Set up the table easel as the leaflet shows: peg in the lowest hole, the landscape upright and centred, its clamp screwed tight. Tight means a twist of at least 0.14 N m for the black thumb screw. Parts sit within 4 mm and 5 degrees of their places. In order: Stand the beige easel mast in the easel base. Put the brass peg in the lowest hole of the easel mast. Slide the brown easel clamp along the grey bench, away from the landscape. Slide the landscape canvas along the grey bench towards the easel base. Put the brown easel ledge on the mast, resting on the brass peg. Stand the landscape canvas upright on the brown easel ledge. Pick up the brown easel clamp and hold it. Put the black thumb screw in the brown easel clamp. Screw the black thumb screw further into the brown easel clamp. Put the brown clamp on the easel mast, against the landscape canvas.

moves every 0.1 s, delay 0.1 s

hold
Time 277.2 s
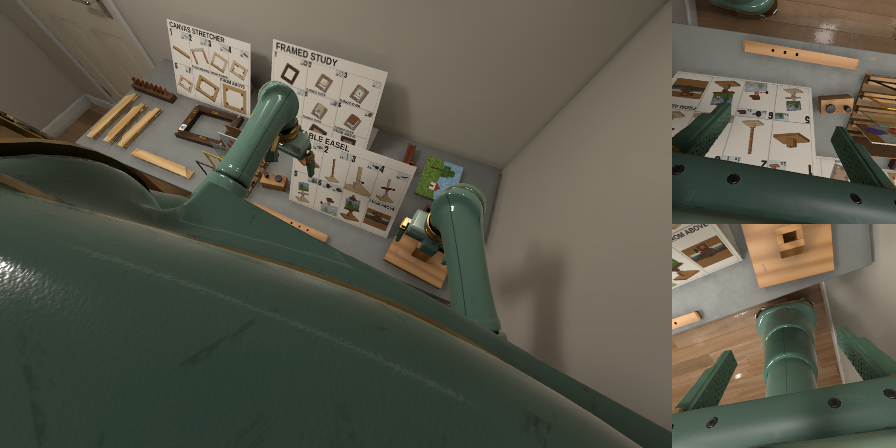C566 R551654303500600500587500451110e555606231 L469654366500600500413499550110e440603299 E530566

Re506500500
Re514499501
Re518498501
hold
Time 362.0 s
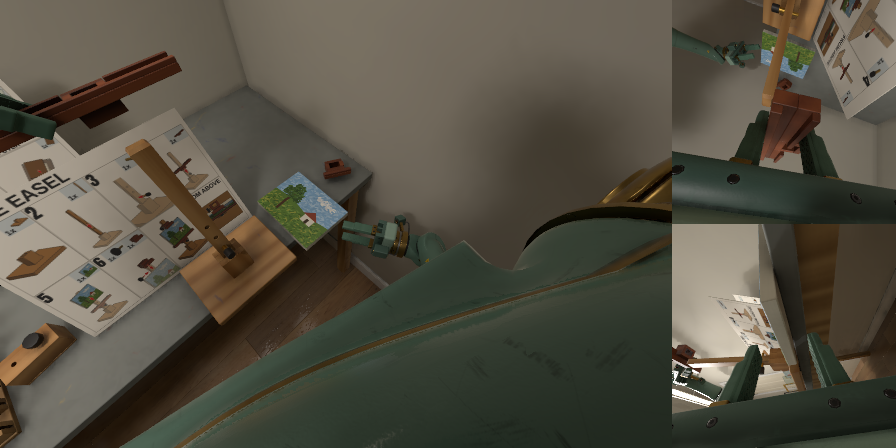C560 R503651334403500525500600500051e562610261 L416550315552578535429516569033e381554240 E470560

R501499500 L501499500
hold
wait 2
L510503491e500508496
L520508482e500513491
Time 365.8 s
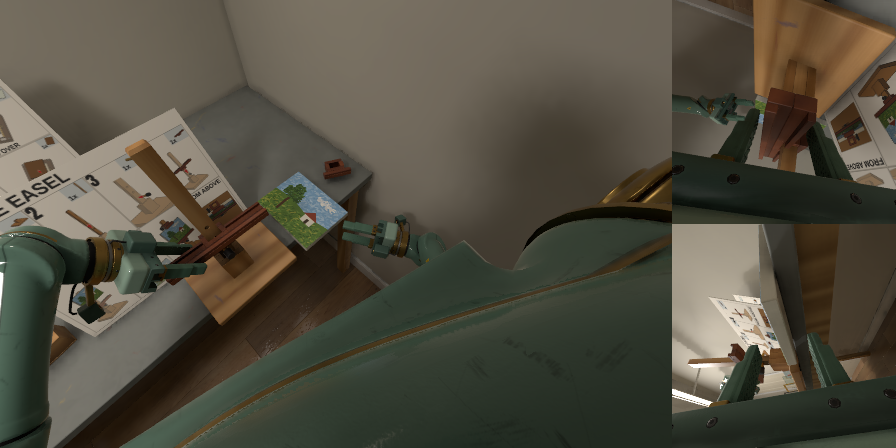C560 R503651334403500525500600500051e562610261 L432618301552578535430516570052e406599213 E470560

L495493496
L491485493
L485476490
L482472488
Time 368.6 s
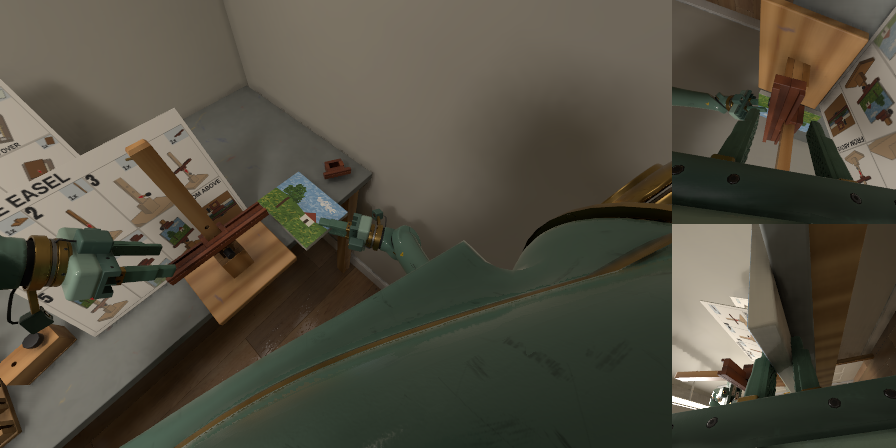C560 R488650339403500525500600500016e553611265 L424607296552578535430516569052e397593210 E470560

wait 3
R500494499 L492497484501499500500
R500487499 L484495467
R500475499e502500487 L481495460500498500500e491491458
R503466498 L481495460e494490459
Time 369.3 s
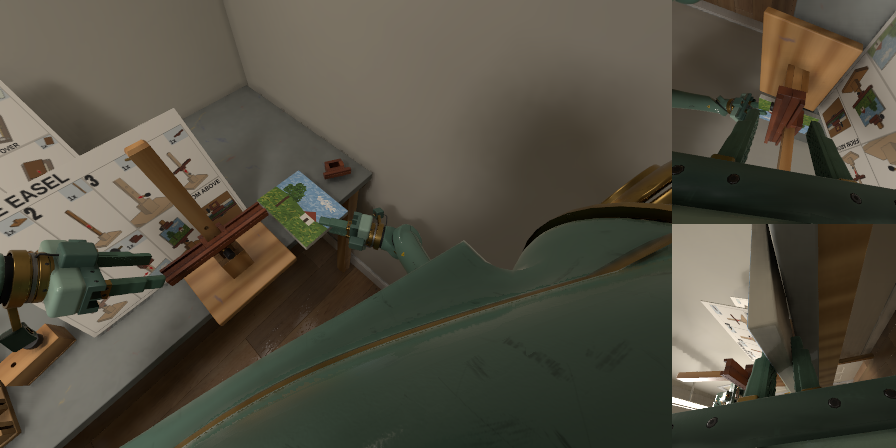C560 R488646338403501525501600500016e554611262 L420606287551578537429515568052e395591197 E470560

R518468490 L481495462500499499500e496487458
R533474482501499501500 L483495465500499499500e498486461
R541476478501498502500 L490496477e499491477
R542477477501498502500
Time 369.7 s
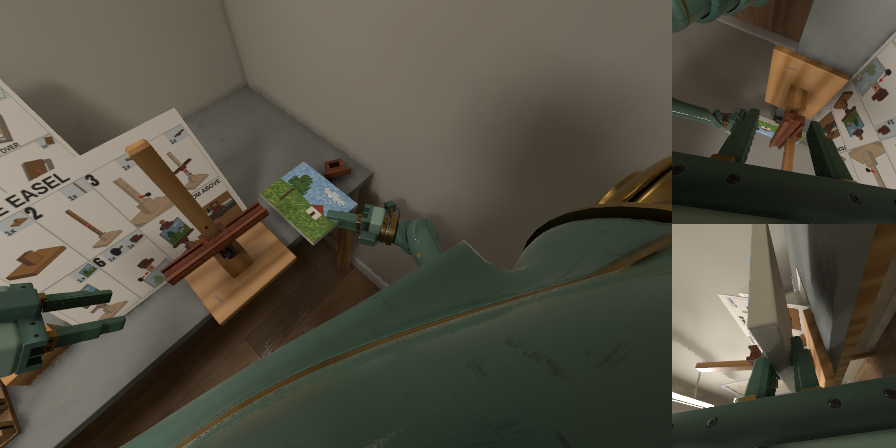C560 R498633333403501525501600500016e565609251 L412604271551577538427515567052e394586182 E470560

R541477478501498501500
R538478478502496500500
R525481476509490497500 L500500499
R510485475517483493500
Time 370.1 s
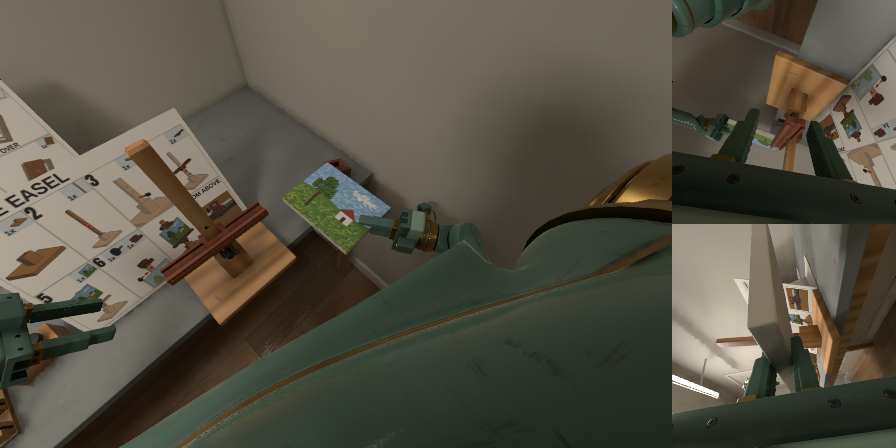C560 R515623322401502517503600506016e580603244 L412604271551577538427515567052e393586182 E470560

R501487475521480491500
R498487475522479491500
R496487474522479492500e514495510
R494486474522479493500
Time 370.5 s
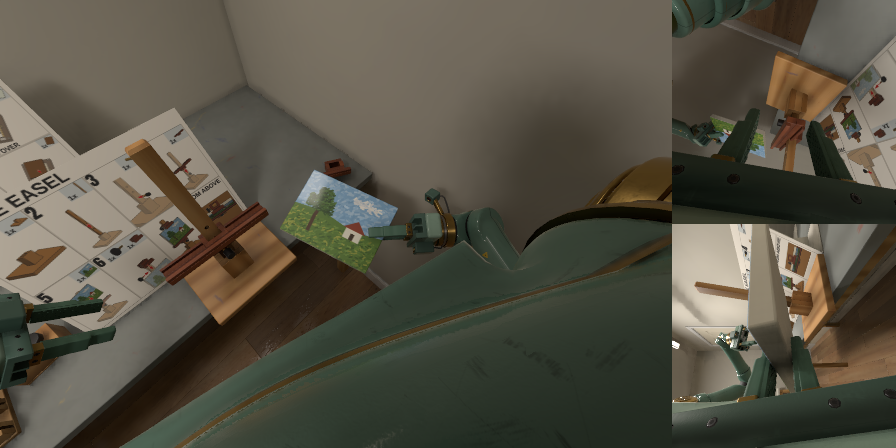C560 R515618312401514492510593535016e588600247 L412604271551577538427515567052e394586182 E470560

R491485475522478495500
R487485477522478495500
R483484479523477496500
R479483480523476498500e498505531
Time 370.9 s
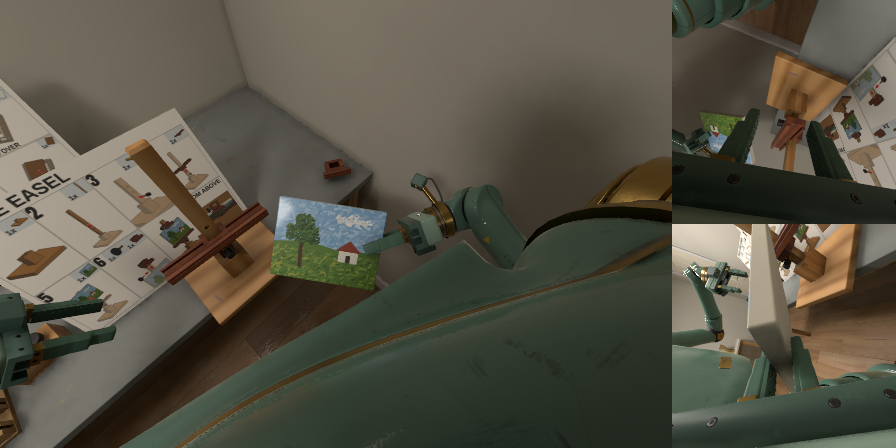C560 R509611300412532465498572570016e593599256 L412604271551577538427515567052e394586182 E470560

R474482484522476499500e490509540
R468480489521476500500e484509552
R462479495520475502500e473508563
R459478503518476504500e461505566
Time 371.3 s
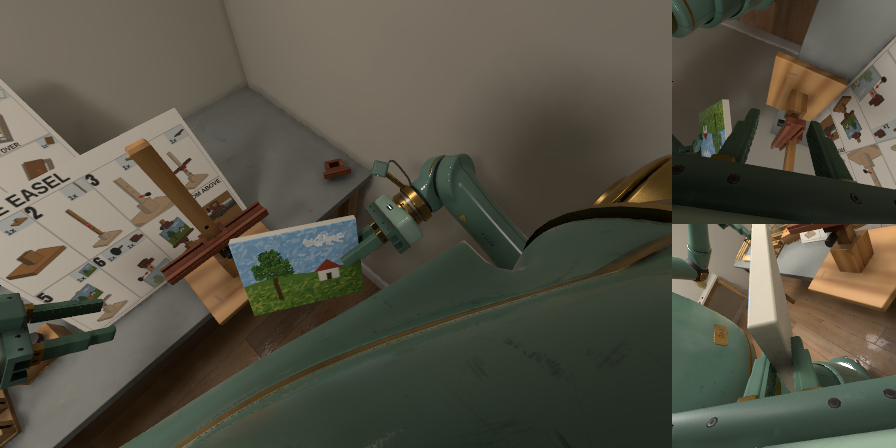C560 R495602294429547447469546583016e585602279 L412604271551577538427515567052e393586182 E470560

R457479511515479505500e453500562
R457480518512482506500e449494555
R459482524509485507500e449490546
R460483529507487508500e451487538
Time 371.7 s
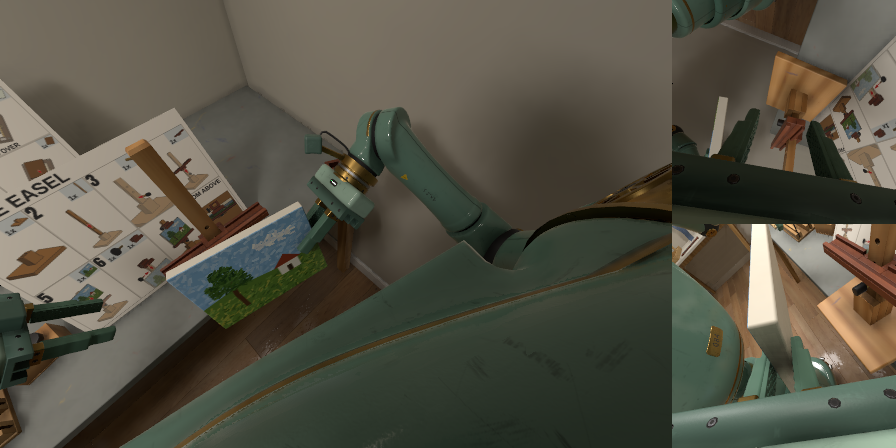C560 R477595301442553438443528577016e564600303 L412604271551577538427515567052e394586182 E470560

R462484534505490508500e454485532
R465485535503492507500e458483526
R473489530502494506500e467485518
R482492523502497505500
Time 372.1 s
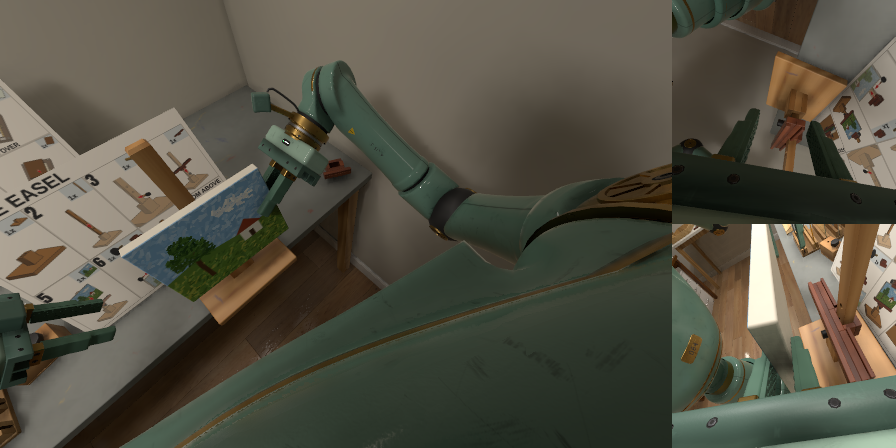C560 R463589313446551433431518570016e546593315 L412604271551577538427515567052e394586182 E470560

R491495512
R497497504500500502500
hold
hold
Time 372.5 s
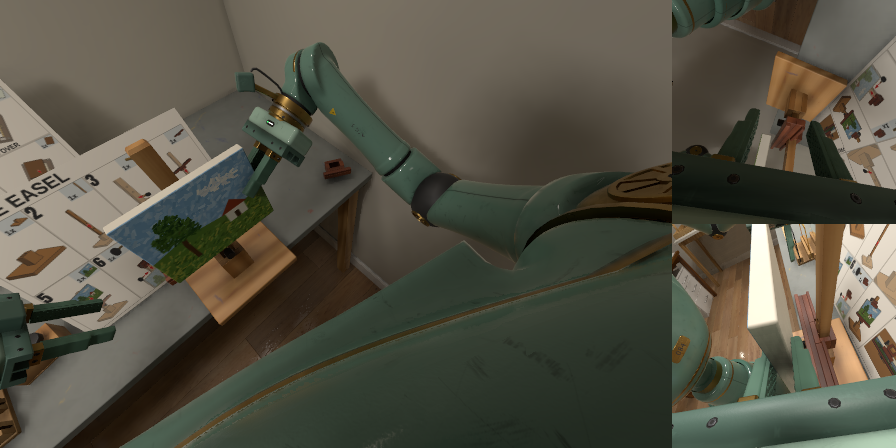C560 R460588318445550433429515569016e543591317 L412604271551577538427515567052e394586182 E470560

hold
hold
R500500500
R500500501
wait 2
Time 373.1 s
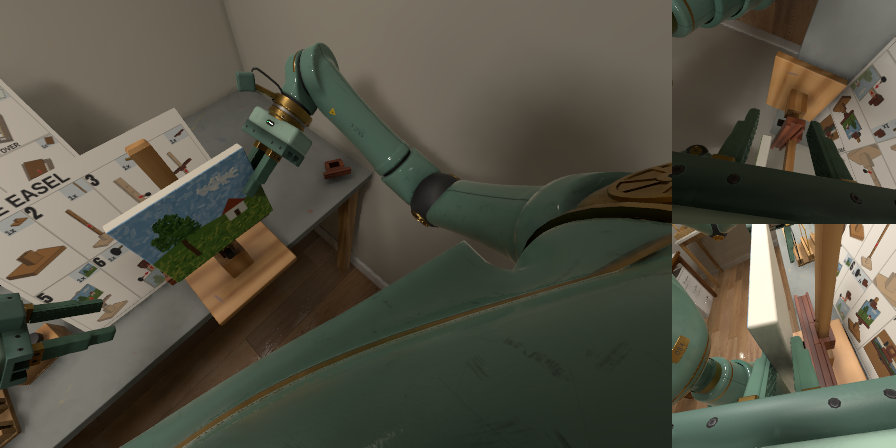C560 R460588318445550433429515569016e543591317 L412604271551577538427515567052e394586182 E470560

hold
R489503506499500500500
R478508513498500500500
R477511513
